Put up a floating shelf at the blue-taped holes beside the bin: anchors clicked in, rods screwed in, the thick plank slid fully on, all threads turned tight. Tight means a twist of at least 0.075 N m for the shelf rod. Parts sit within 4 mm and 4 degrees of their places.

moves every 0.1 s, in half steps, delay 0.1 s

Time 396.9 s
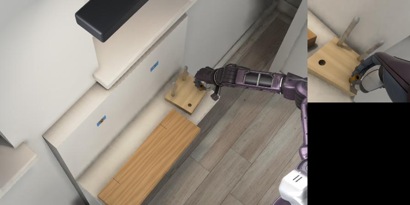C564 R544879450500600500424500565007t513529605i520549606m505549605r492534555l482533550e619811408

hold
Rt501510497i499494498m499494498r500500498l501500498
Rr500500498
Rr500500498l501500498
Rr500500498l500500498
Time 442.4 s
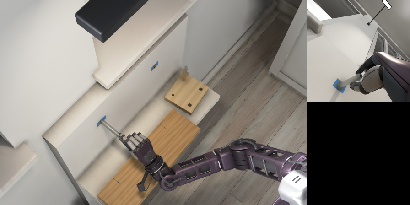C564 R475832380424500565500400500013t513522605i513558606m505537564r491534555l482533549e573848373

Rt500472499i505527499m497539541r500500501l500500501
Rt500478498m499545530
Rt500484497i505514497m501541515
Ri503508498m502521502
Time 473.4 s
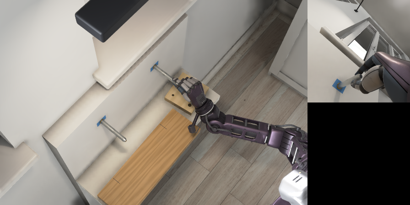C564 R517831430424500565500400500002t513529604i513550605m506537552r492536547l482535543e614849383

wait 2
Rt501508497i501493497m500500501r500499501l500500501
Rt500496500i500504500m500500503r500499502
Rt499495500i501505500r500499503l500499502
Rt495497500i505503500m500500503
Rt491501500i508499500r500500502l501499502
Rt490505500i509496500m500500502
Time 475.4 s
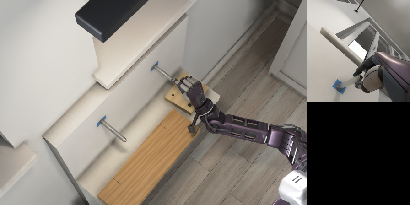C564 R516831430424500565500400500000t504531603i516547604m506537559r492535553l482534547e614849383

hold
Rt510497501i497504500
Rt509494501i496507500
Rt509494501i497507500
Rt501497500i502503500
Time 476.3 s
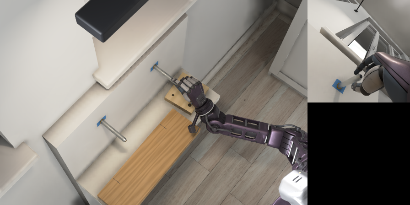C564 R517831430424500565500400500006t505526604i521552605m506537559r492535553l482534547e614849383

Rt505511499i497489498
Rt511515497i493485495
Rt514510498i495489496
Ri496491496
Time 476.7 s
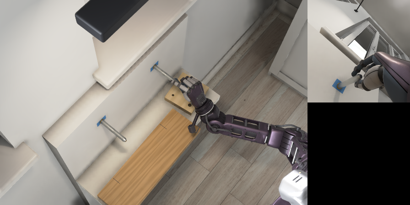C564 R516831430424500565500400500000t504533604i520546605m506537559r492535553l482534547e614849383

Rt513509497
Rt513511496i497489495
Rt513512495i497488494
Rt513513495
Rt513514495i498487494
Rt513514494i498487494
hold
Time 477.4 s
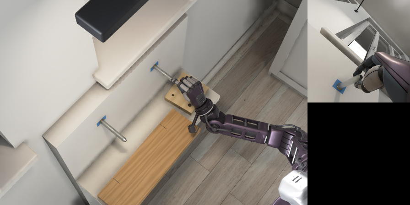C564 R516831430424500565500400500000t505532603i517547605m506537559r492535553l482534547e614849383

Rt510513495
Rt510508497i501493497
Rt510499500i500503500
Rt510494501i499507500
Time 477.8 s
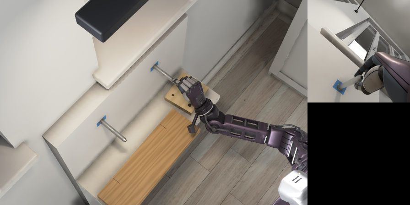C564 R516831430424500565500400500002t505529603i514549604m506537559r492535553l482534547e614849383

hold
hold
Rt500499500
Ri500501500
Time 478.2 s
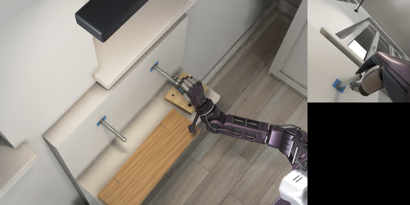C564 R517831430424500565500400500009t513524604i513555605m506537559r492535553l482534547e614849383

Ri500500501
Rt500500501m500499502r500500501l500500501
Ri500500501m499499503r500499503l500499502
Rt500497500i500503500l500499502
R510500490r500499501l500499502
R525500476
R531504461496498495500
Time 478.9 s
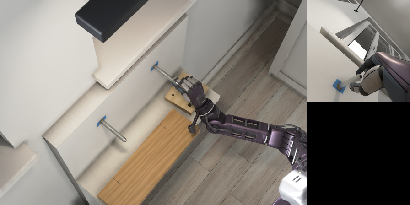C564 R518832429424500565500400500012t513522604i513557605m505536562r492534555l482532549e616849382

R528512448491496489500
R510522448487492481500e538512468
R488530452482490474500e520516465
R473534458480490470500e505520466
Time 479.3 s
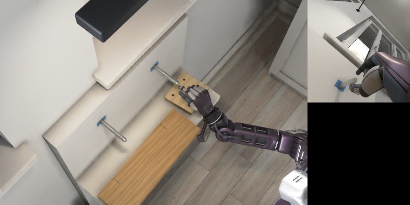C564 R522835420422512562491401507013t513521604i513557605m505536562r492534555l482532550e623851376

R468536459478490469500e497520470
R468536459479488468500e493512485
R465534457481488469500e495496511
R462536457481488469500e490478537
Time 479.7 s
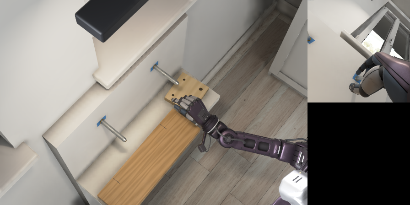C564 R516843412423536553470407520013t513521604i513557605m505536562r492534555l482532550e622854373

R459540458479488468500e481470553
R455546457479488468500e470470555
R450548456480490466500e458474548
R443550456481490464500
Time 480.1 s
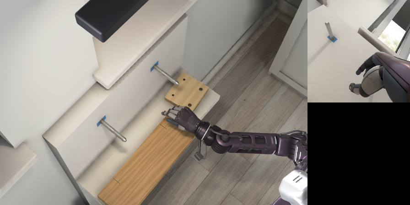C564 R508851403429558541450418528013t513521604i513557605m505536562r492534555l482532550e617849383

R437552454481488464500
R431554452481488464500
R431554452483488465500
R432554453485488467500
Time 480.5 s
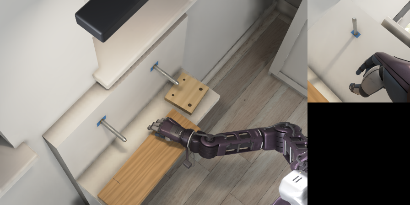C564 R496862394443577528430436533013t513521604i513557605m505536562r492534555l482532550e602846387

R436550456485488469500
R447540464487492473500
R460528473490494480500e444482502
R477516484494496488500e468486504
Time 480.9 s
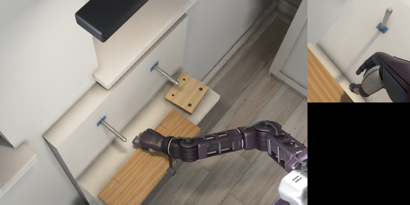C564 R485872387457589517417454533013t513521604i513557605m505536562r492534555l482532550e588843387

R490506493
hold
hold
hold
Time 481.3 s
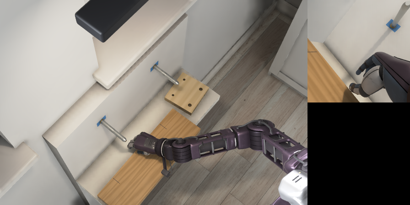C564 R483874385460591515415458532013t513521604i513557605m505536562r492534555l482532550e586843387

Rt506502501i500504501m500500502r500500501
Rt527515497i500522499m499503518r500499509l500500502
Rt541531486i502546490m498532541r498512534l499502517
Rt537545472i507551481m499577532r495551544l492526536
Rt513550463i507538481m499585508r494581523l486558529
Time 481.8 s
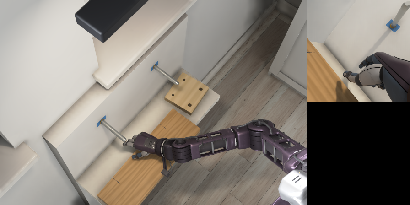C564 R483874385460591515415458532022t554547593i515599598m504565604r490544589l481535568e586843387

Rt493540469i507520485r495577493l485567504
Rt492521482m500520488l489547486
Rt496507494i502499500m500503496
Rt499502499i500483508m500489505r501498501l499504496
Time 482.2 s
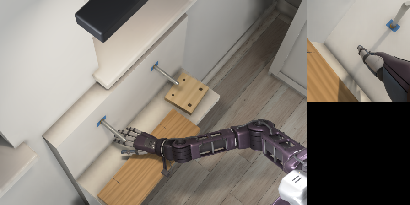C564 R483874385460591515415458532022t551585563i522616587m503623592r485620584l466601573e586843387

Rt501498502i498464508m501470509r502479512l502491506
Rt501497504i498459501m501459505r503458511l505473510
Ri499470494m501461496r503456502l507462505
Rt503497502m500478494r502467494l505470497
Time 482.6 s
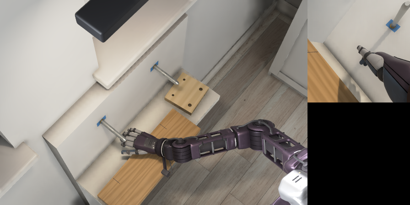C564 R483874385460591515415458532000t552582566i520574592m504581599r488581595l471576583e586843387

Ri500494496l502482494
Rm500496498r500494497
hold
R500516497l501499500
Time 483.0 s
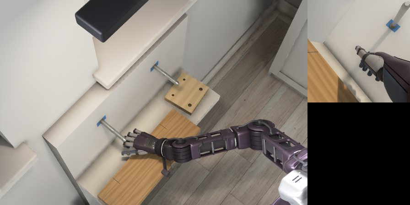C564 R483874385460591515415458532000t554581567i520568588m504571594r489566589l473558577e586843387

R500538497
R500562497
R501576498
R505570494
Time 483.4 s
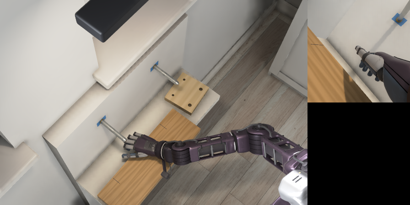C564 R483884385460591514415458532000t554581567i520568588m504570593r489566589l473558577e586846383

R513554489
R520530482502502501500
R528514478502506501500e524516488
R522502479e519510494
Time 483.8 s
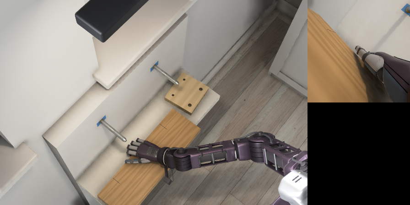C564 R486891383460590516416457533000t554581567i520570588m504570593r489566589l473559577e589850378

R516500485i500497500l500498499e511504498
Ri500497500e504502498
Ri500496500l500498499
hold
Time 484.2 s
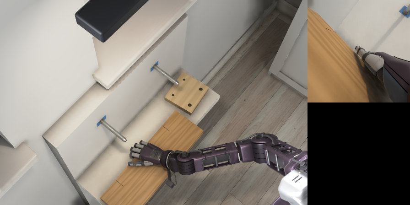C564 R487892382460590516416457534000t554581567i520569589m504570593r489566589l473558577e590851378

Rl500498499
Ri499497499
hold
hold
Rl501499500
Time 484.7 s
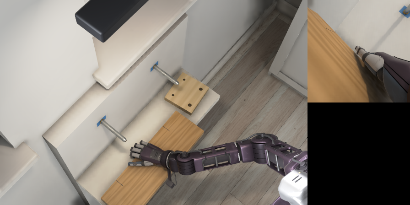C564 R488892382460590516416457534000t554581567i519567588m504570593r489566589l473557576e591851378

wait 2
Ri501499500
R498496499
R493482503i501500500l500500501
R491460506501500498500
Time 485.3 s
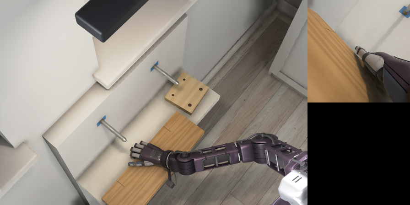C564 R487891382460590516416457534000t554581567i520566588m504570593r489566589l474556576e590850379

R496432502505498496500i500501500l499501500
R508414496513492492500
R530426482530482482500
R550450475544474473500
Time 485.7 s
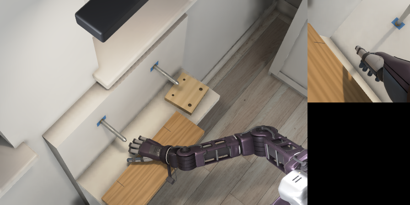C564 R489877382464591522413459526000t554581567i520567588m504570593r489566589l473557576e590845386

R560470469553468467500e512464541
R562478469556468467500e509466536
R563482467556466467500e505470531
R563484467556468467500e502474524
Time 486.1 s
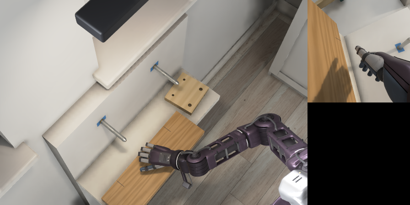C564 R501871377475584548403475494000t554581567i520567588m504570593r489566589l473557576e592839392

R563486467557468465500
R561486467556468467500e500492507
R550488469548470471500e531550461
R539492477539476477500e560604403
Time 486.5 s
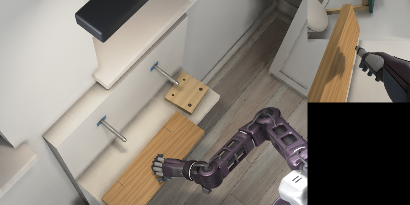C564 R513868371478567571405502469000t554581567i520567588m504570593r489566589l473557576e594839393

R536496484535482479500e572616370
R539502487540480475500e563590373
R539506484548474471500e551562392
R536512481555470468500e543538420
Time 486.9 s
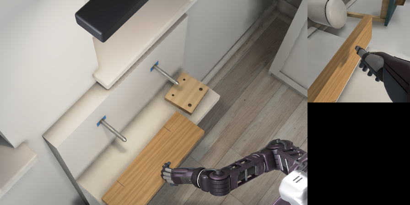C564 R520868369476551583413527459000t554581567i520567588m504570593r489566589l473557576e606858369

R529516484558468468500e537524443
R521524485558466468500e534516450
R514532488557466465500e532514449
R507536490556468467500e531512451
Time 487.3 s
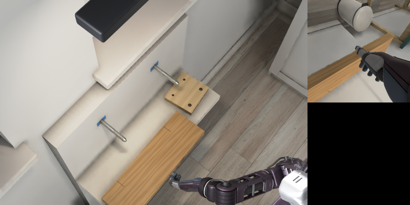C564 R525871367465523591432560458000t554581567i520567588m504570593r489566589l473557576e613861359

R505540494556468467500e530510452
R502542494556468467500e528506458
R504542495556466467500e521500485
R502542494556466467500
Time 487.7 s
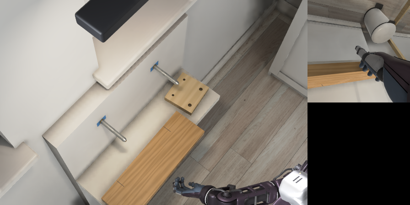C564 R525878365448499585456586474000t554581567i520567588m504570593r489566589l473557576e618863352

R502542497556466467500
R501540498555468468500
R499536502551470470500
R491528509539478477500
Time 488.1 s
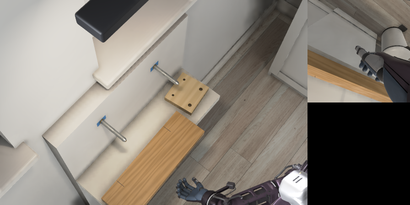C564 R525885365429483569479598502000t554581567i520567588m504570593r489566589l473557576e619861356

R477518518525486483500
R475508517511494491500
hold
R496500502
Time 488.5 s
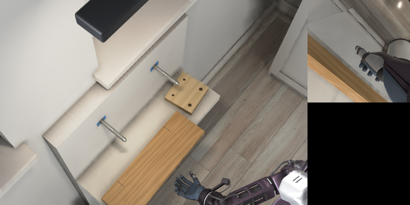C564 R521887367424481562486598512000t554581567i520567588m504570593r489566589l473557576e616861359

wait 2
Ri500501501
Rt507490506i499503506m500501501
Rt509466522i499510514m500504504r500502503l501502503
Rt494440534i498517515m499513510r500512510l502510510
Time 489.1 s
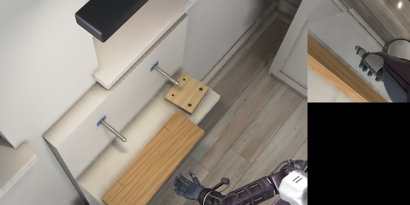C564 R521887367424481562486598512000t558576570i519569592m504571594r489566589l473557576e616861359

Rt461425532i499515510m499514510r501520512l502523511
Rt455439517i499508503m499514506r501520509l502526506
Rt462462503i500504499m500508502r501510504l502519499
Rm500504501r500504501
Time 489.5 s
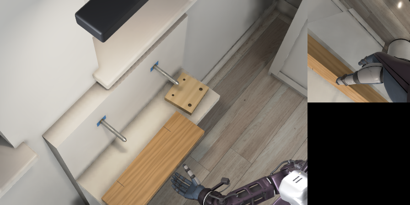C564 R521887367424481562486598512074t526500606i518587605m503587605r489587602l475583587e616861359

Rt492493498r500502500
Rt496498499
hold
hold
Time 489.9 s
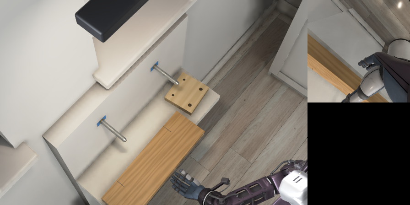C564 R521887367424481562486598512081t513490603i518586605m503590605r490590602l476588585e616861359

hold
hold
hold
hold
hold
hold
hold
hold
hold
hold
Ri500503499
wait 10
R486500509t500511502i500493501m500493500r500493500l500495503
R470500520t500517502i500488501m500488500r500488500l500491505
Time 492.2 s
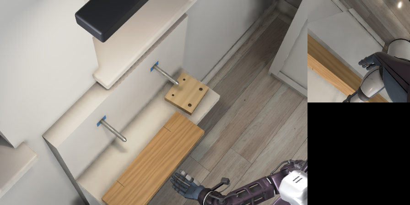C564 R521887367424481562486598512081t512490603i518587605m503590605r490590602l476588586e616861359

R459500529500498500500t500516501m500488500r500488500
R458502531t500511500m500488500r500488500l501493503
R460502531t500503500i500494499m500494500r500495500l501491502
R466500527t500502500i500498499m500495500r500495500l500496501
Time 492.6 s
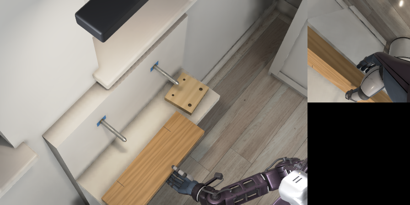C564 R514887373423481561485598512055t512508605i518575606m503575605r490575602l477578591e609861362

R478500516i500497500m500496500r500496500l500496501
Ri500501500m500499500
Rt500506500i500497500m500499500r500498500l500498500
Rt500501500i500499500m500499500
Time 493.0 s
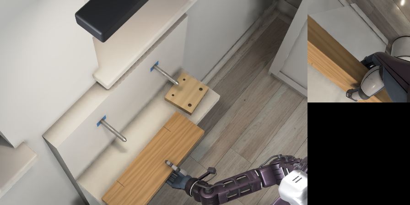C564 R510888376423481561486598512050t512509605i518572606m504571605r490570602l477573592e607860363

Rt500507500i500496500m500497500
Rt500509500i500490500m500488500r500488500l500489500
Rt500511500i500488500m500488500l500488500
Rt500504500i500489500m500489500r500489500l500489500
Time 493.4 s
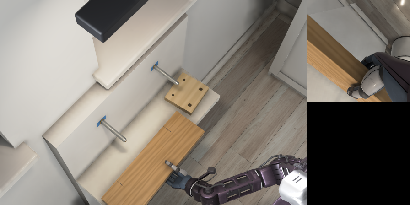C564 R510888376423481561486598512036t513516605i518565606m504564606r490564603l477566592e607860363

Rt500505498i500500499m500501499r500498500l500498500
Rt502522493i500493498m500498498r500498499l500501500
Rt504538484i499484495m500494497r500499499
Rt505542479i499479493m500490496r500495498
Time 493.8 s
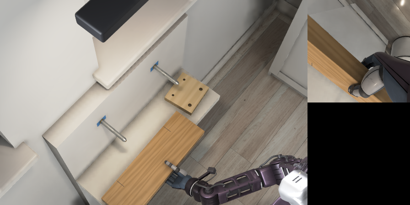C564 R510887376423481561486598512030t513519604i518561605m503562605r489561602l477561592e607860363

Rr501493498
Rt506542479i500476492m500486496l500497500
Rt506542478
Rt506541478
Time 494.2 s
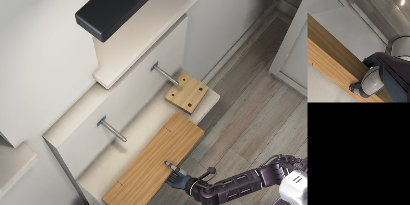C564 R510887376423481561486598512028t513520604i518561605m503561605r490561602l477560592e607860363

R500502497499500502500t505541479i499478493m501487496l500498500
Rt505539481i498479493m501488496r500494499
Rt504538483i498480494
R501500498t504536484i499481495m500489497
R500494497l501498500e499492502
R500480497t504535485e499478502
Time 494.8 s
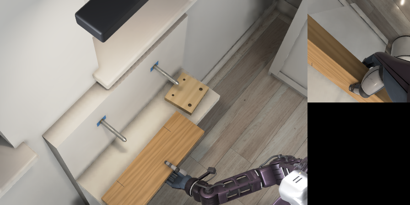C564 R510887376423481561485598511029t512520604i517561605m503561605r490561602l476559592e607860363

R498462499i499481494e500462500
R498442499t504532487e502452501
R498428499t504531487r500493498l500498500e500448503
R498430499e499448504
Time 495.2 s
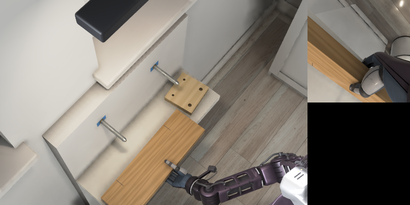C564 R510881376423483561487598511029t511521604i517562605m503563605r490563602l477561592e607852363

R498436499e500450503
R498444499t506533486m501487496e500452500
R498446499501500506500t506535484i500478493m501486495e500454500
R500452497e500456500
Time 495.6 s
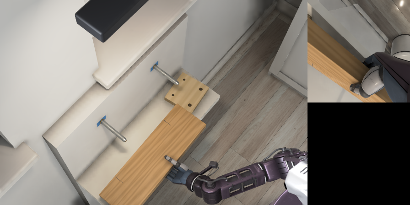C564 R510869376423482561487598511029t511521604i517562605m504563605r489563602l477562592e607842364

R500452497e500456500
R500452497t507537482i500477493m500485496l499497500e501456498
R500452497t507538481i499476492l499498500e501456498
R500462497499500504500l499497499e500456497
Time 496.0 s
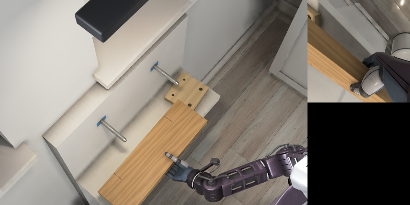C564 R510861376423482561486598512029t512521604i518562605m504563605r489563602l477562592e607834364

R500476497m500485495e501472496
hold
Rl500496500
hold
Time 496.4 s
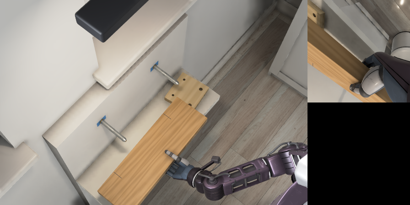C564 R510858376423482562486598511029t511521604i516562605m503563605r489563602l476562591e607830363

hold
R508480503
R516464512499502504500
R526448519500502507500
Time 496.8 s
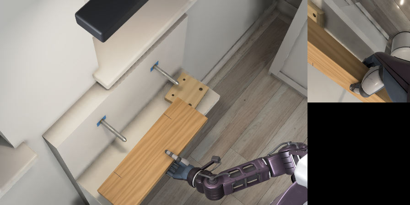C564 R511856377423482562486598511029t511521604i516562605m503563605r489563602l476561592e609830365

R530440524500502507500
R531436525500502507500
R533434526498504506500
R531434525
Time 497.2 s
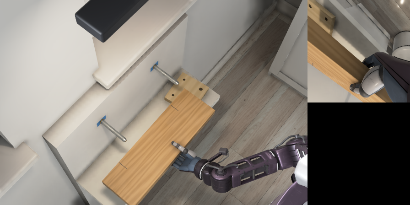C564 R517846382424481563484598511029t512521604i516562605m503563605r489563602l476561592e615827370

R530434527
R523442526500502507500
R517448527
R508458523
